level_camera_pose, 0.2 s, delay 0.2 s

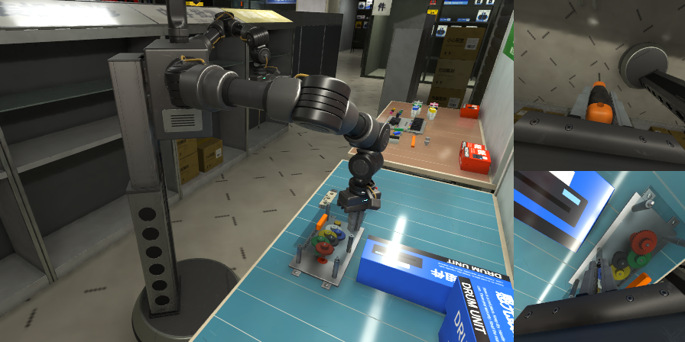R 296 555 743, 0 100 0, -95 0 -33, 8. L 19 370 1525, 0 100 0, -54 0 -84, 33. Base. Camera 661, 1 45 89, 100 -2 0
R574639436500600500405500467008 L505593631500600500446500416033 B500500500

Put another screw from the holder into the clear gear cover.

R574641436500600500405500467000 L505593631500600500446500416001
